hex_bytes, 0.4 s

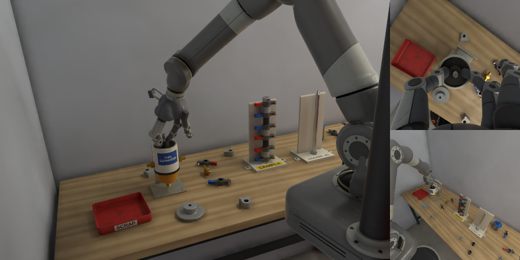R -133 434 1057, -29 92 25, 63 -1 78, 25, tips 0 -25 175, 30 106 171, 0 23 177, -30 103 173. Camera 642, -2 36 93, 100 6 0

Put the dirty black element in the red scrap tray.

93080E526800800800EF48008008008007B7823800800800800800800
